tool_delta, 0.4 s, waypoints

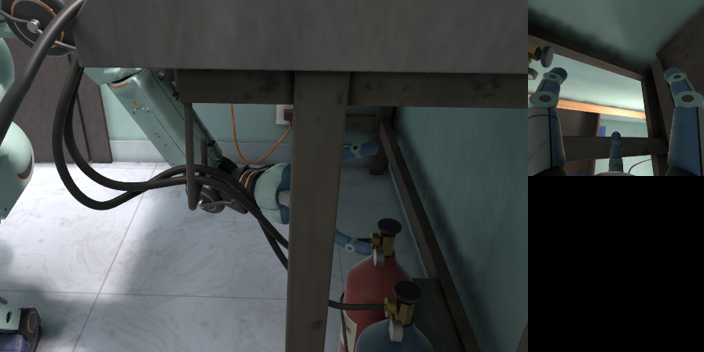R 121 384 563, 81 -23 -54, -26 -96 2, 142, tips 0 -82 146, 71 41 147, -71 41 147. Camera 884, 0 52 85, 100 0 0

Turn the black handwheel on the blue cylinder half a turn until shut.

R498534425490507501500t500499500i500500500m500500500
